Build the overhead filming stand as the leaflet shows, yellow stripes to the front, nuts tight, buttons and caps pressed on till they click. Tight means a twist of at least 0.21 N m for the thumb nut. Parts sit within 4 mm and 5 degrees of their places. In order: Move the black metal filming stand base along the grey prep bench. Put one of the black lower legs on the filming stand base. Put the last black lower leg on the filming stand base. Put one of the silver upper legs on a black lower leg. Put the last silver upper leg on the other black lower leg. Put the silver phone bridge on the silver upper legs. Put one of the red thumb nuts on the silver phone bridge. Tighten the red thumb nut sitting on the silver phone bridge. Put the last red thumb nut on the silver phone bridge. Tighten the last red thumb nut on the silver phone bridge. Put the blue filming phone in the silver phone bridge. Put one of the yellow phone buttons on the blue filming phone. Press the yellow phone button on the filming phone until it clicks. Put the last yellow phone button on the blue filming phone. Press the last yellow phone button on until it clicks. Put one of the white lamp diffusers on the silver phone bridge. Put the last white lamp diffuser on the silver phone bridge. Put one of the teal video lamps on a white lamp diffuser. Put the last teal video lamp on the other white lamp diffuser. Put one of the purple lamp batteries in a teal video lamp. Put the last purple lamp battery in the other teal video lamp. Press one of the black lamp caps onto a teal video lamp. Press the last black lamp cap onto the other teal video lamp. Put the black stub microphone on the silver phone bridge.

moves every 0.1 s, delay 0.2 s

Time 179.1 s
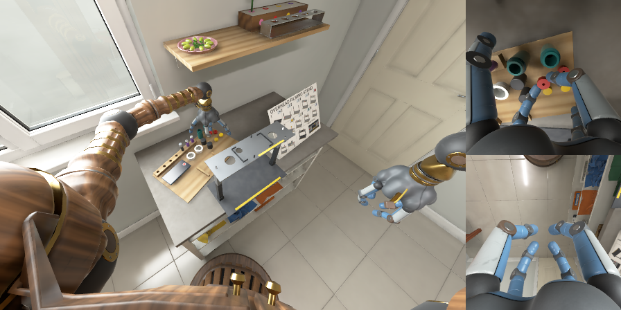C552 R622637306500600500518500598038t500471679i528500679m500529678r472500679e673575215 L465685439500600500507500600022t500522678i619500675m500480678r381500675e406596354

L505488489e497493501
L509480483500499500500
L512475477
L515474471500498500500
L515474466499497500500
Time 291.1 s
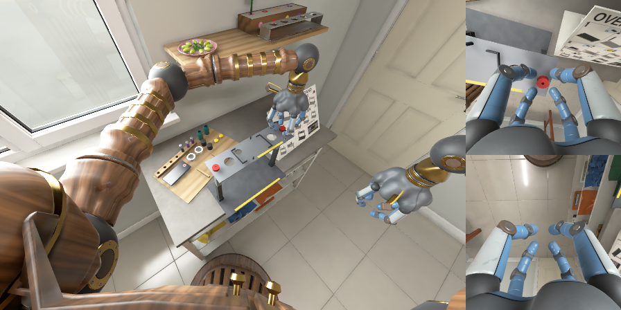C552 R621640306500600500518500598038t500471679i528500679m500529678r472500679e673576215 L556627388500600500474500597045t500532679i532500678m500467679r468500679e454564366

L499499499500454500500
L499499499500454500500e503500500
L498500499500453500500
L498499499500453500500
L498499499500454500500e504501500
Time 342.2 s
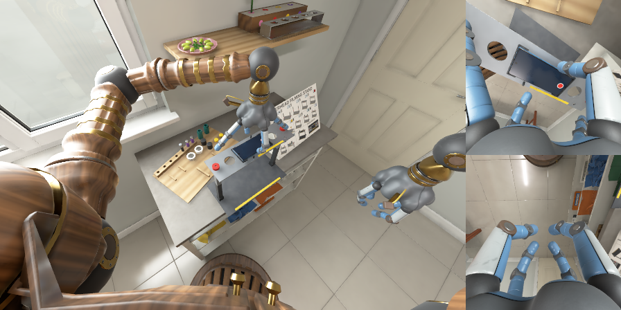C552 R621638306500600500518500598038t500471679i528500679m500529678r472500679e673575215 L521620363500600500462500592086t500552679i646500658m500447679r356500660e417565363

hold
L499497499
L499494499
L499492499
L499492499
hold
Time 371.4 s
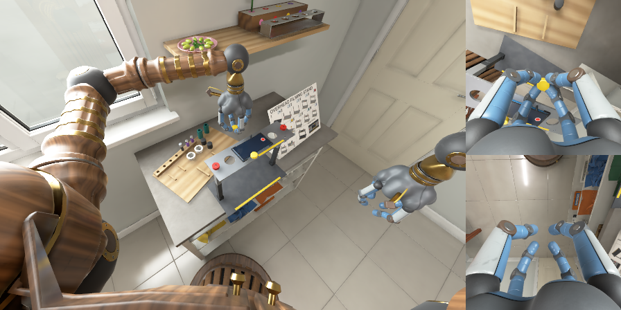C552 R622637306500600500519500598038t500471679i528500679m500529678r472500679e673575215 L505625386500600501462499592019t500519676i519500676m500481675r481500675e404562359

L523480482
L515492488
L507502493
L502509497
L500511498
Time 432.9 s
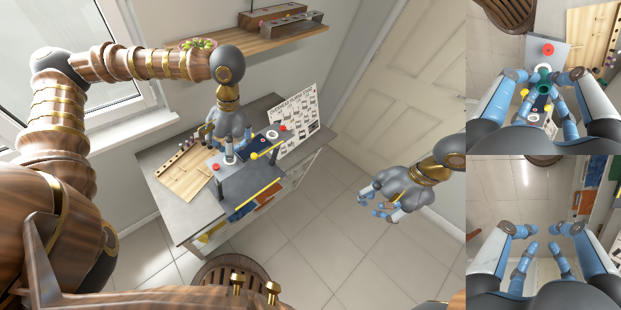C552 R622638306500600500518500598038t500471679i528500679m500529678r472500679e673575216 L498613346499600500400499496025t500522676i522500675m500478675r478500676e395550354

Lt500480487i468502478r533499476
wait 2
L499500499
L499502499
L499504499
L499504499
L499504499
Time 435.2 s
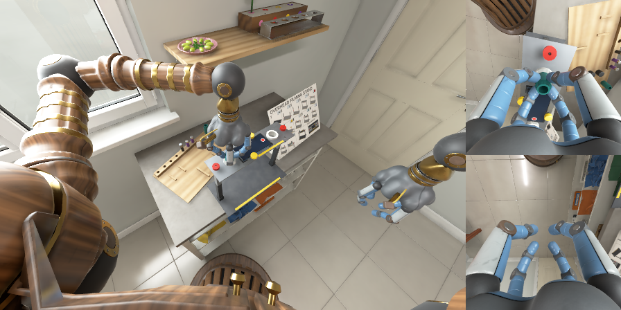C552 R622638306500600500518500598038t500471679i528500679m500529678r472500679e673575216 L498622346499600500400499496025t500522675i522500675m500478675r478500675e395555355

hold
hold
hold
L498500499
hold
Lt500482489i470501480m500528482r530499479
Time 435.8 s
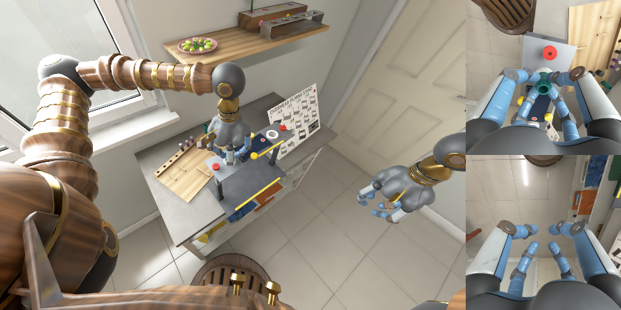C552 R622638306500600500518500598038t500471679i528500679m500529678r472500679e673575216 L498622346499600500400499496025t500522675i522500675m500478675r478500675e395555355

Lt500492495i486501492m500513493r515500492
Lt500501500i500500501m500500501r501500500
Lt500501500i501500500m500499500r499500500
Lt500501500i501500500m500498500r499500500
Lt500501499i501500499m500498499r499500499
Li501500499r499500499
Lt500501500
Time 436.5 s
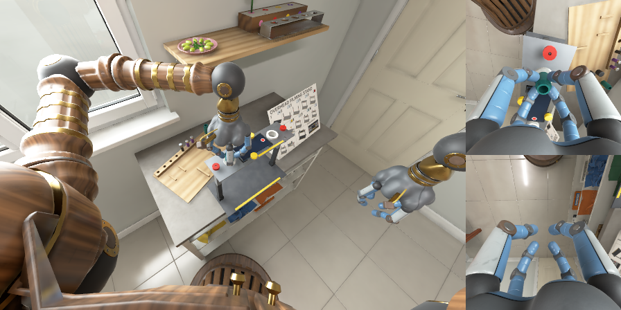C552 R622638306500600500518500598038t500471679i528500679m500529678r472500679e673575216 L498622346499600500400499496031t500525675i525500676m500475676r475500676e395555355

Li501500500
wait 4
L499493499
L499485499
L497478500t500501501i502500501m500498501r498500501
L495474502t500504502i504500502m500496502r495500502
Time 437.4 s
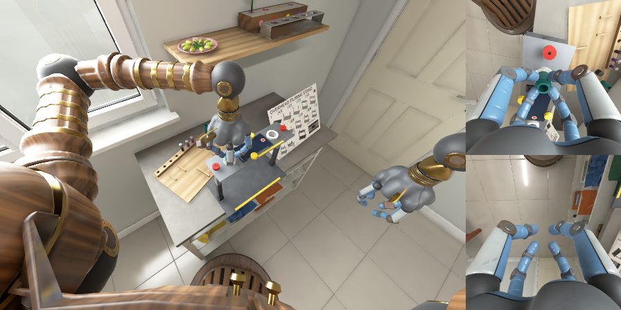C552 R622638306500600500518500598038t500471679i528500679m500529678r472500679e673575215 L498620346500600500400500496032t500526676i526500675m500475675r475500675e395554355

L490478508t500505502i505500503m500495503r494500503
L484486515t500505502i505500502m500495502
L478497522r497500501e479500489
L474506528t500502501i502500501r498500501
L474516529501501500500m500499501
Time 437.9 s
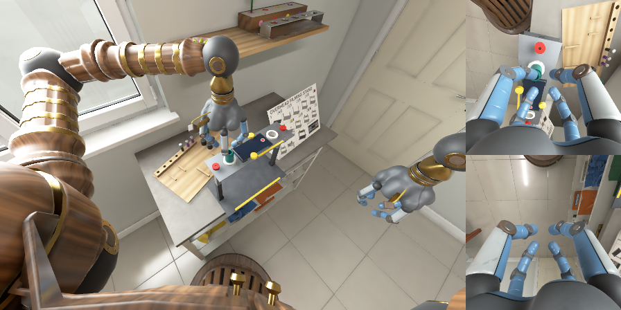C552 R621638306500600500518500598038t500471679i528500679m500529678r472500679e673575216 L493610351500600500400500496042t500531678i531500678m500469678r469500678e391550352

L477525528
L481533528501502500500
L483538527e489523494
L484541526501502500500e492522496
L485543526501503500500e495524496
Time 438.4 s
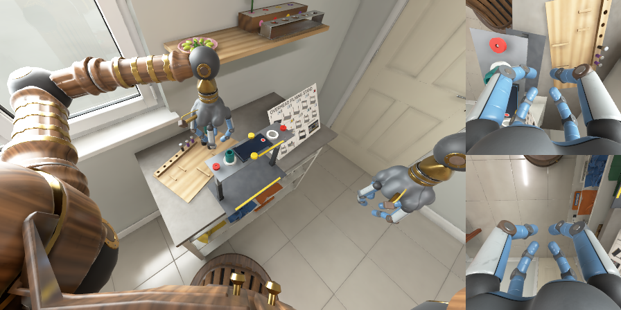C552 R622638306500600500518500598038t500471679i528500679m500529678r472500679e673575215 L481625368500600499400500499045t500532679i532500679m500468679r468500679e379561346

L486544526501503500500e497525497
L486544526501502500500e500524498
L487544527501502500500e500524498
L488542528502503500500e502522499
L488537530502503500500e503518500
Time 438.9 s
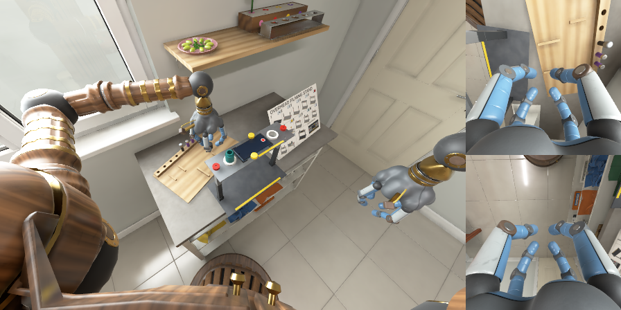C552 R622638306500600500518500598038t500471679i528500679m500529678r472500679e673575215 L473649383500600499400500504045t500532679i532500679m500468679r468500679e377574344

L488532532501503500500e507514503
L488527537501502500500e510512505
L488522540501502500500e511510506
L488516544502502500500e515507509
L489513547502502500500e518505511
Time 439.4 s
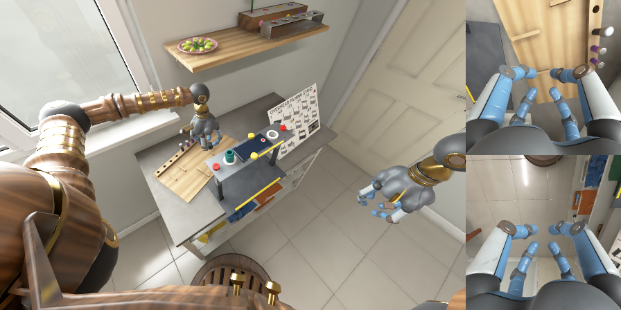C552 R622638306500600500518500598038t500471679i528500679m500529678r472500679e673575215 L467665400500600499400500508045t500532679i532500679m500468679r468500679e380581344

L489510550502502500500e522504513
L490508550501502500500e527505515
L490505551501502500500e530502516
L491503551e534501517
L492501551e538502516
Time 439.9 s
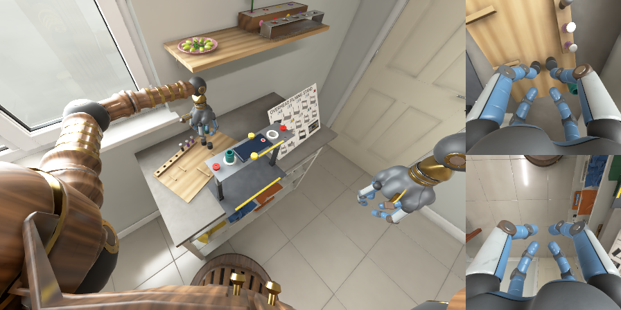C552 R622638306500600500518500598038t500471679i528500679m500529678r472500679e673575215 L461672430500600498401501513045t500532679i532500679m500468679r468500679e393583352

L494501548e542500516
L495503535
L498505519
L500504507
L500503502502500500500m500499500
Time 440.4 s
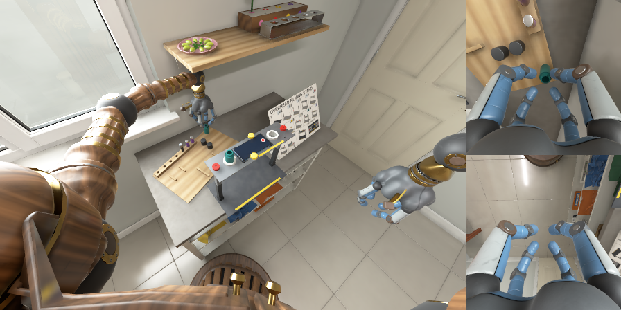C552 R622638305500600500518500598038t500471679i528500679m500529678r472500679e673575215 L457674450500600498401501513045t500532679i532500679m500468679r468500679e409584359

hold
hold
hold
hold
hold
hold
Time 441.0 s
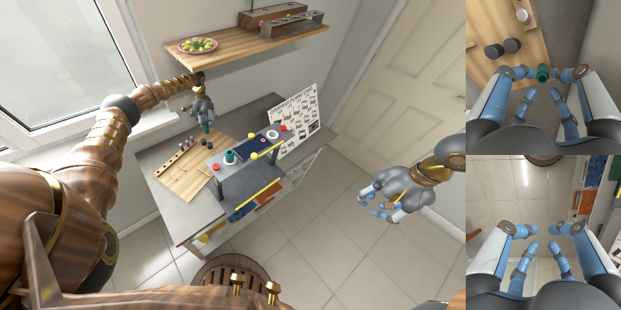C552 R622638306500600500518500598038t500471679i528500679m500529678r472500679e673575215 L457675452500600500401500513046t500532679i532500679m500467679r468500679e411585359

L500499499
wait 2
L500504498
L501508498
L501512498
L500514499
L499514499
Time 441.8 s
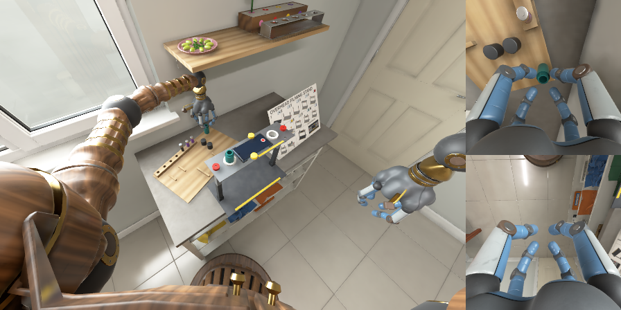C552 R622638306500600500518500598038t500471679i528500679m500529678r472500679e673575215 L458677452500600500401500513046t500532679i532500679m500467679r468500679e412586359

L499512498
L499509498
L499506499
hold
L499500499
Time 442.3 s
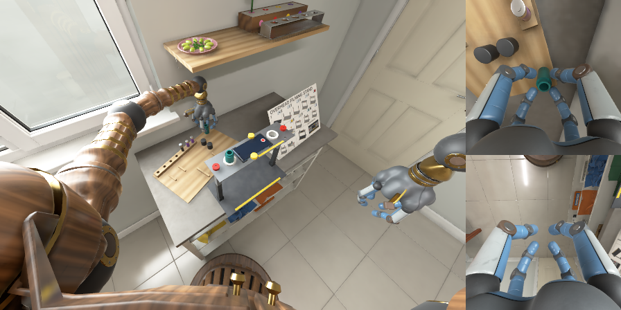C552 R622638306500600500518500598038t500471679i528500679m500529678r472500679e673575215 L458685451500600500401500513046t500532679i532500679m500467679r468500679e414590359

Lt500497500i497500500m500503500r503500500
Lt500492500i495500500m500509500r508500500
Lt500495500i495500500m500506500r505500500
Lt500495500i494500500m500506500r505500500
Lt500496500i494500500m500505500r505500500
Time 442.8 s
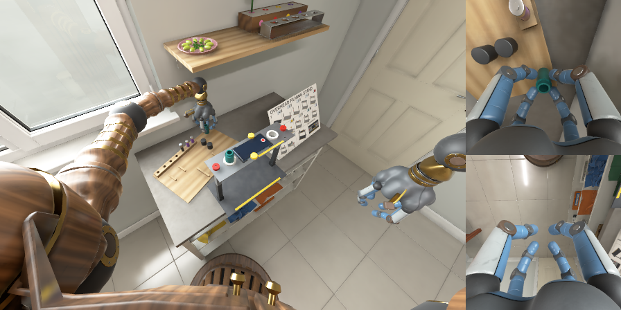C552 R622638306500600500518500598038t500471679i528500679m500529678r472500679e673575215 L458685452500600500401500513034t500526679i528500679m500473679r473500679e414591359

Lt500497499i496500498m500505498r504500498
Lt500491495i487500493m500515492r514500493
Lt500490494i485500492m500516491r515500492
Lt500489494i484500492m500516491r516500492
L499496499t500486493i480500489m500521489r520499489
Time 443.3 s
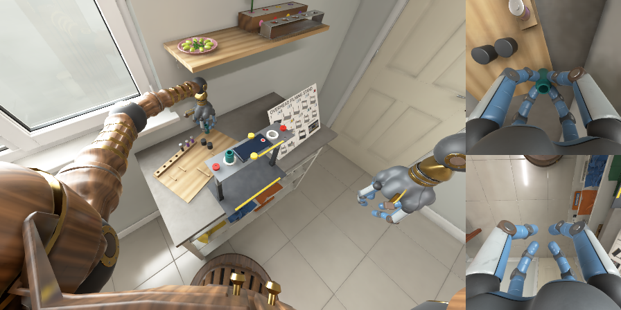C552 R622638306500600500518500598038t500471679i528500679m500529678r472500679e673575215 L458685452500600500401500513026t500523678i523500678m500477678r477500678e414591359

L499492499t500485492i478500488m501523487r522499488
L499487499
L499485499t500485492e502490503
L499485498
L499486498
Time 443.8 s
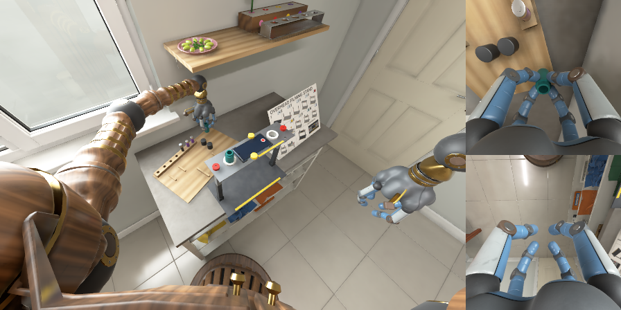C552 R622638305500600500518500598038t500471679i528500679m500529678r472500679e673575215 L458681452500600500401500513025t500522678i523500678m500478678r478500678e413588359

L499491499i480501489m501522488r521500489
hold
hold
hold
L504498492t500486493m500521489r520500489
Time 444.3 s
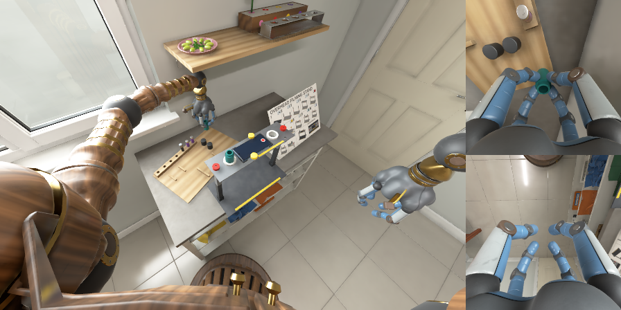C552 R622638306500600500518500598038t500471679i528500679m500529678r472500679e673575215 L458677452500600500401500513025t500522678i523500678m500478678r478500678e412586359

L509497484
L515495476i481500490m501520489
L521494469t500487493r519499490
L526494463i482501491m501519490r518499490e490498497
L529493459i483501491e491497497
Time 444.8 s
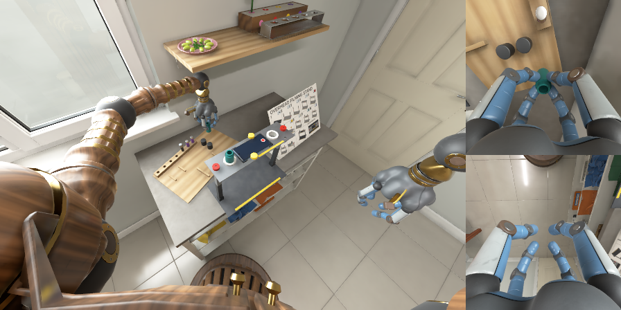C552 R622638305500600500518500598038t500471679i528500679m500529678r472500679e673575215 L464676444500600501401500513025t500523678i523500678m500478678r478500678e408586358

L530492458m500518491r517500491e494499498
L530492458t500488494e497499499
L530490459e501498501
L529488460e503498502
L529486463i484500492m501517491r516500492e505496503
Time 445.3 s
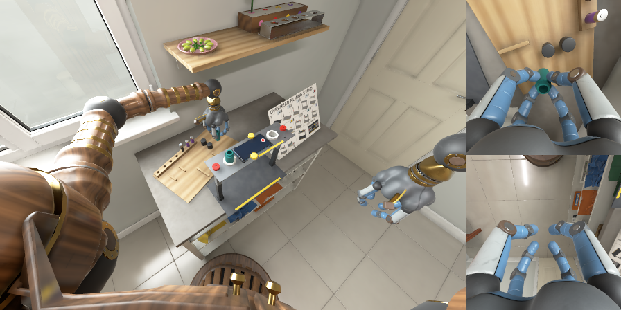C552 R622638306500600500518500598038t500471679i528500679m500529678r472500679e673575215 L482672420500600501401500513026t500523678i523500678m500478678r478500678e401584355

L528483465
L526478468
L525474472t500489494i485501492m500516491r515500492
L523469478
L521465483e514481508
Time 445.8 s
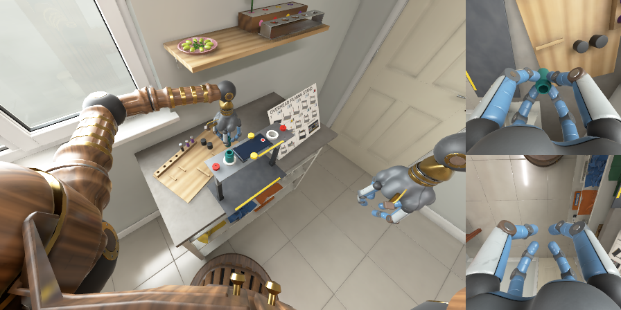C552 R622638306500600500518500598038t500471679i528500679m500529678r472500679e673575215 L495663404500600501401500513026t500523678i523500678m500478678r478500678e402581357

L519460487
L519457490
L519455493
L520454495e521475508
L521455495e522474507
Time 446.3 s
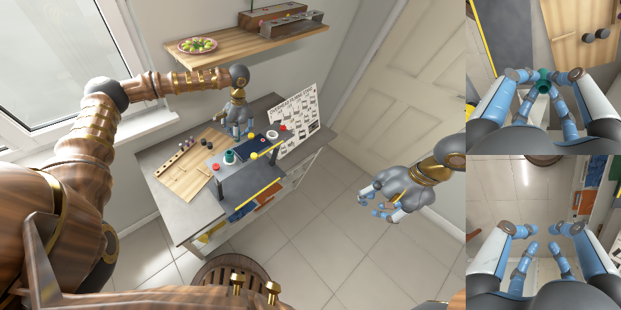C552 R622638306500600500518500598038t500471679i528500679m500529678r472500679e673575215 L508640396500600501401500513026t500523678i523500678m500478678r478501678e410569361

L522456493e522479506
L523460491e525481506
L525465488e526481505
L528469485e530483505
L530474482e530486504
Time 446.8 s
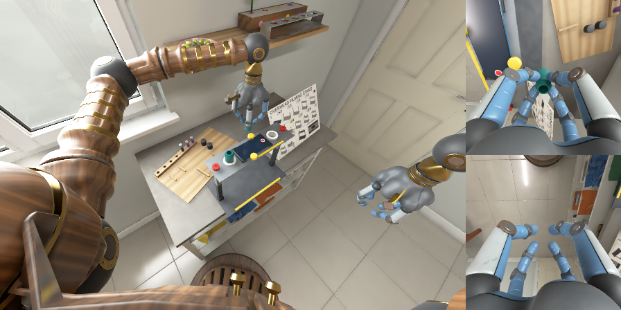C552 R621639306500600500518500598038t500471679i528500679m500529678r472500679e673576215 L520620393500600500401500513026t500523678i523500678m500478678r478501678e418559363

L534478478e534489504
L534483476e534491503
L528491479e529495502
L520499484e520499501
L511506490
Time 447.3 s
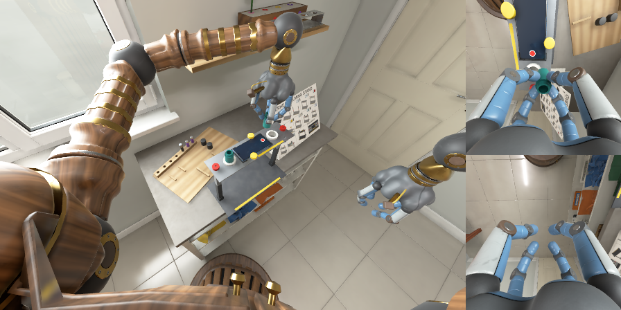C552 R621638306500600500519500598038t500471679i528500679m500529678r472500679e673575215 L539607382500600500401500513026t500523678i523500678m500478678r478501678e437550366

L504510495
L500511498
L499509499
Lt500488493m501516491r516500491
hold
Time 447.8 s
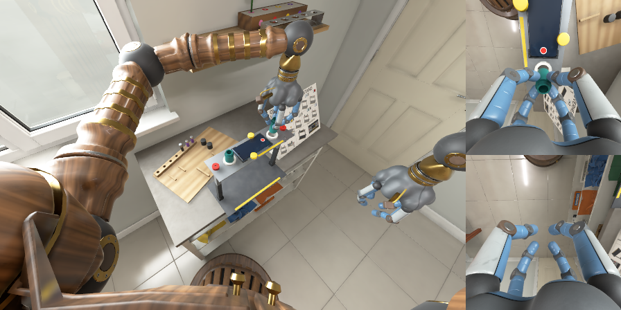C552 R621638306500600500518500598038t500471679i528500679m500529678r472500679e673575216 L543611379500600500401500513026t500523678i523500678m500478678r478501678e440552366

hold
Lt500487493i483501491m501518490r517500491
Lt500486493i482501490m501519490r518500490
L497499499i481501490m501520489r519500489
Lt500486492r519500490
hold
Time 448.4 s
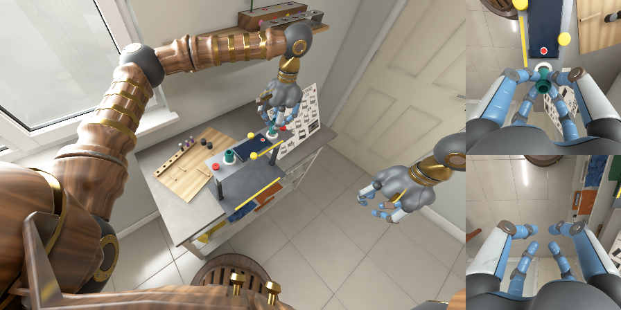C552 R621638306500600500518500598038t500471679i528500679m500529678r472500679e673575215 L543612379500600500401500513025t500523678i523500678m500478678r478500678e439552366

Li482500490m500519489r518500490
hold
hold
L499501499
L499503499
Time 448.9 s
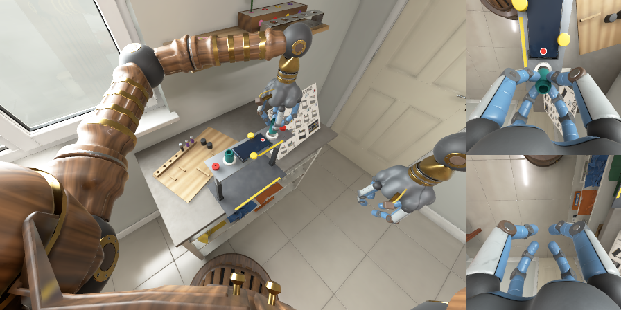C552 R621638306500600500518500598038t500471679i528500679m500529678r472500679e673575215 L543612379500600500401500513025t500522678i523500678m500478678r478500678e439552366

L499504500
L499504500
L498504499
L498504499
L498505499
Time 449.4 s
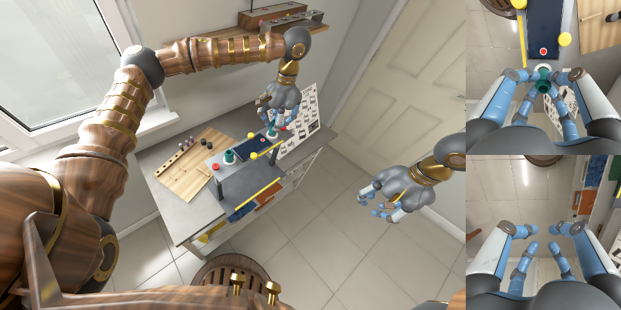C552 R621638306500600500518500598038t500471679i528500679m500529678r472500679e673575215 L543615379500600500401500513025t500522678i523500678m500478678r478500678e439554366

L499505499
L499504499
L498504499
L498504498
L498504498
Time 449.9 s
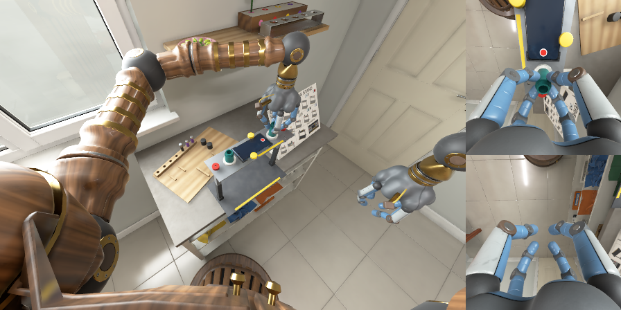C552 R621638306500600500518500598038t500471679i528500679m500529678r472500679e673575215 L543617379500600500401500513025t500522678i523500678m500478678r478500678e439556366

L499504499
L499505500
L498505499
L498504499e501499500
L499504499e501500500
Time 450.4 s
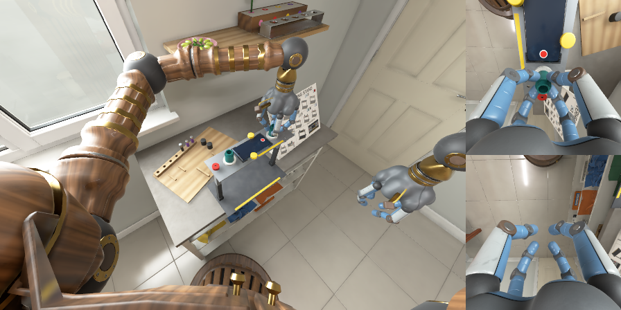C552 R621638306500600500518500598038t500471679i528500679m500529678r472500679e673575215 L543621379500600500401500513025t500522678i523500678m500478678r478500678e439558366

L499503499
hold
L499499499t501485492i481501490m501521489r520501489
hold
hold
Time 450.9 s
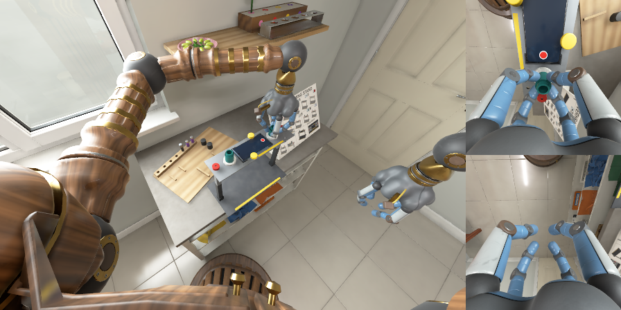C552 R621638306500600500518500598038t500471679i528500679m500529678r472500679e673575216 L543621379500600500401500513025t500522678i523500678m500478678r478500678e439558367

Lt501485492
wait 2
Lt500492496i490501495m500511495r510500495
Lt500500499i499500500m500501500r501500500
Lt500501500i501500500m500499500r499500500
Lt500501500i501500500m500498500r499500500
Lt500501499i502500499m500498499r498500499
Lt500502500i503500500m500498500r498500500
Lt500508500i508500500m500492500r492500500
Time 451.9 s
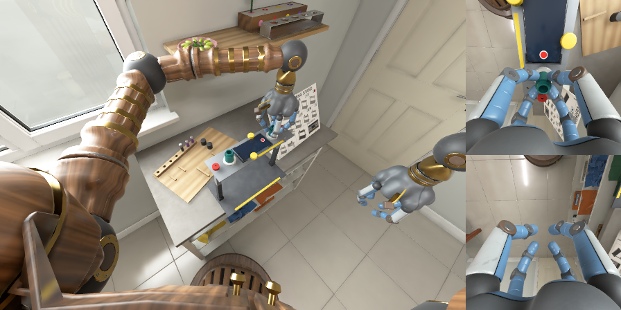C552 R621638306500600500518500598038t500471679i528500679m500529678r472500679e673575216 L543621379500600500401500513030t500525678i525500678m500475679r476501678e439557366

Lt500507501i507500501
hold
Lr497500501
L498495499
L498487499
L497479499
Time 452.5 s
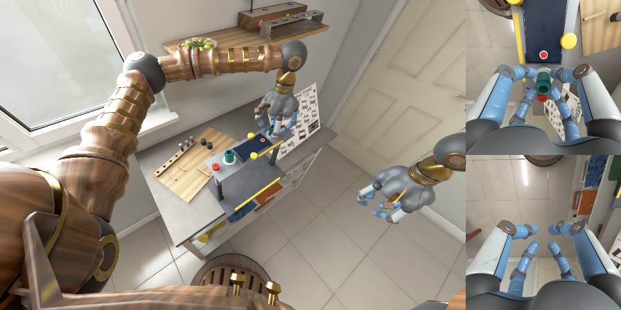C552 R621638306500600500518500598038t500471679i528500679m500529678r472500679e673575215 L543621379500600500401500513045t500532678i532500679m500468679r468501678e439558366

L495474500
L488476501t500496500i495500500m500504500r505499500e495488499
L479483504e485490498
L468492506t500496500m500504500r505500500e474495497
L459500508499499500500t500496500i495500500m500505500r505500500
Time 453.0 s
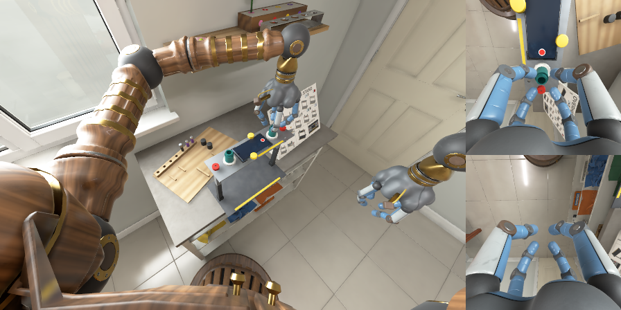C552 R621638306500600500518500598038t500471679i528500679m500529678r472500679e673575215 L541611380500600500401500513044t500532679i532500679m500468679r468500679e437553366

L455507509499497500500t500499500i499500500m500501500r502500499
L455514508500497500500t500494498i490500496m500510496r510500496
L457520507500497500500t500499500i498500500m500502500r501500500e463511492
L459525505500496501500t500496498i494500497m500506497r506500497
L461530504500495501500t500492496i488500494m500512494r512500494
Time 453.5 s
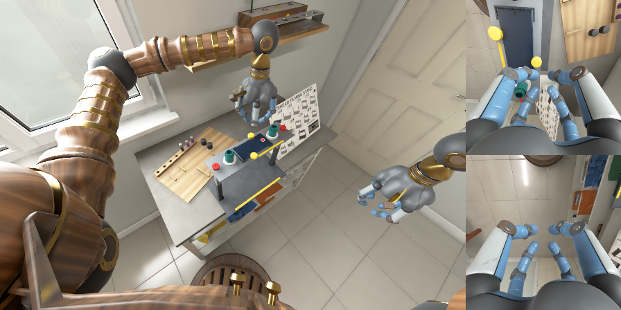C552 R621638306500600500518500598038t500471679i528500679m500529678r472500679e673575215 L518614384501600500400501510029t500524678i523500677m500476677r477500677e414555362

L463534503500495500500t500499500i499500500m500501500r501500500
L463538503500495500500t500498500i496500499m500504499r504500499e470521488
L463540502500495500500t500496498i493500497m500507497r507500497e471520487
L464540502500495500500t500504502i507500503m500493503r493500503
L465540503500494500500
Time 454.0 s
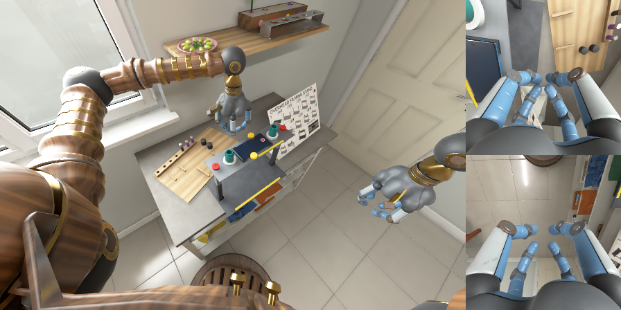C552 R622638306500600500518500598038t500471679i528500679m500529678r472500679e673575215 L498632387500600500400500500018t500520676i517500675m500483675r483500675e396566355

L465538505500494500500r489500505
L465537506500495500500m500496502e479518485
L466534510500495501500
L466529514500495500500
L466525520501496500500
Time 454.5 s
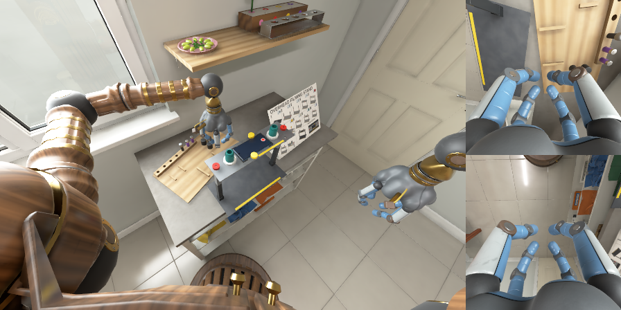C552 R622638306500600500518500598038t500471679i528500679m500529678r472500679e673575215 L481652389501600500400501491029t500524678i524500678m500476678r476500678e385576348

L465520525501496500500e489506491
L464516529500496500500
L464513533501496500500
L464511535501496501500
L463509537
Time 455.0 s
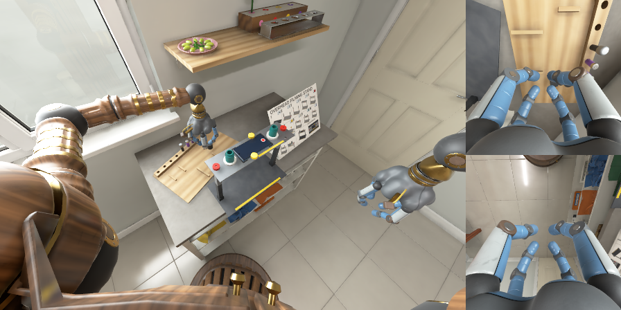C552 R622638306500600500518500598038t500471679i528500679m500529678r472500679e673575215 L461666404501600499402501482030t500525679i524500678m500475679r476500679e377583342

L464508537501498500500e504501503
L466508536e506499505
L473508529
L484508517
L493506507
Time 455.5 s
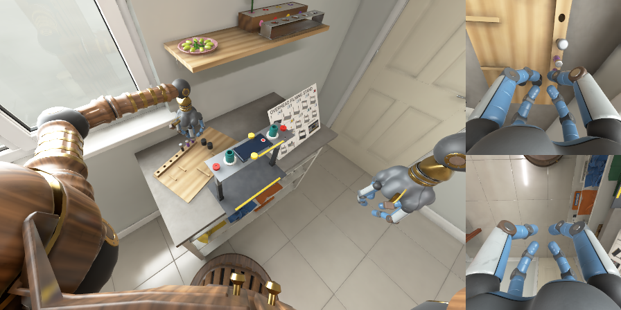C552 R622638306500600500518500598038t500471679i528500679m500529678r472500679e674575215 L441672423501600499402500478030t500525679i524500678m500475679r476500679e378584342

L498504501
L500502499
hold
L500500499
hold
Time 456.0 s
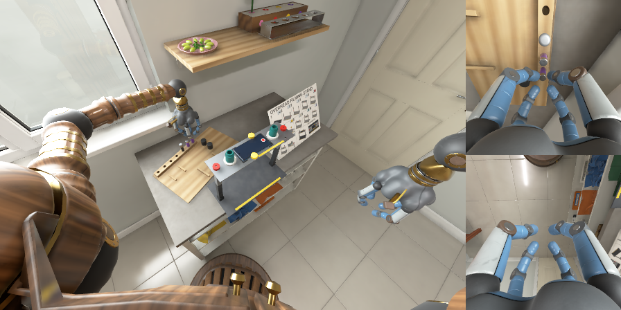C552 R622638306500600500518500598038t500471679i528500679m500529678r472500679e674575215 L438675427501600500402500478030t500525679i524500678m500475679r476500679e379585343

hold
hold
hold
L501499499
hold
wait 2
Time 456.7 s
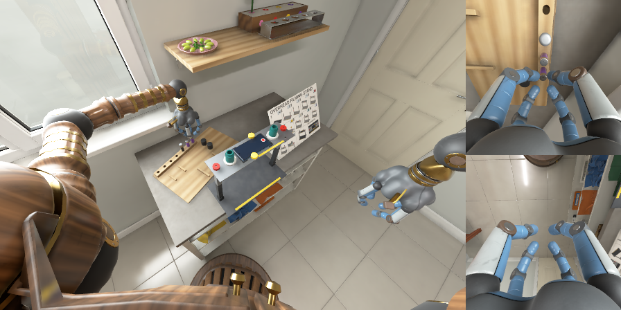C552 R622638306500600500518500598038t500471679i528500679m500529678r472500679e674575215 L439675427500600500402500478030t500525679i524500678m500475679r476500679e379586343

L500504499
L500509499
L500513499
L500513500
L500510499
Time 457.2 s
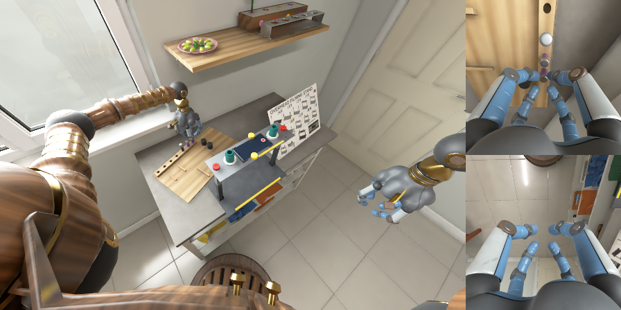C552 R622638306500600500518500598038t500471679i528500679m500529678r472500679e674575215 L439678427500600500402500478030t500525679i524500678m500475679r476500679e380587343

L499507499
L499503499
hold
Lt500498500i498500500m500502500r502500500
Lt500492500i493500500m500508500r508500500
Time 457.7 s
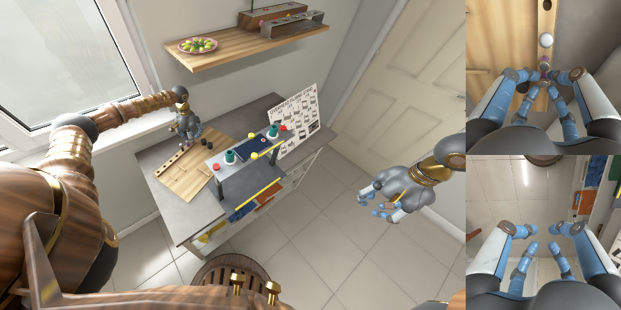C552 R622638306500600500518500598038t500471679i528500679m500529678r472500679e674575215 L439682427500600500402500478030t500525679i524500678m500475679r476500679e381590343

Lt500496500i497500499m500503499r503500499
Lt500489494i484500491m500517491r517500491
Lt500497500i497500500m500503500r503500500
Lt500500501i505500502m500498502r496500502
Lt500493496i490500494m500510494r511500494
Lt500482488i474500482m500527481r527500481
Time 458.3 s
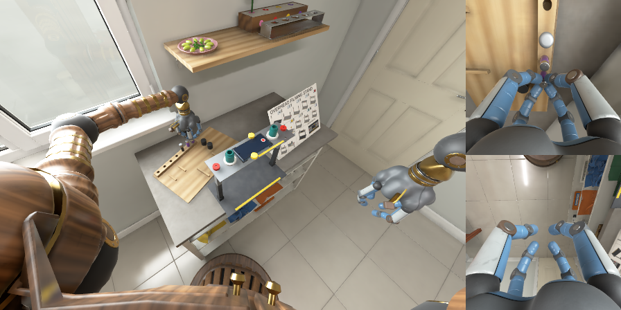C552 R622638306500600500518500598038t500471679i528500679m500529678r472500679e674575215 L439682427500600500402500478014t500517677i517500676m500483676r483500677e381590343

Lt500475482i465500473m500535472r535500472
L500496499t500477484i467500476m500533475r533500475
L500492499
L499488499r532500476e501492503
L499486499
